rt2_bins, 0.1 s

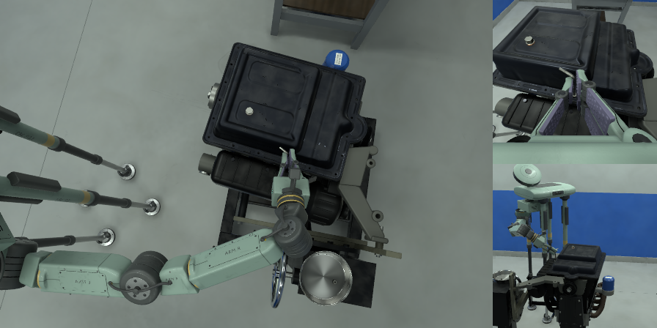R 404 734 1023, -63 49 -60, 62 78 -1, 4. Camera 476 552 1885, -14 9 -99, 56 83 0

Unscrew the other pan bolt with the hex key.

0 128 128 130 128 128 115 255
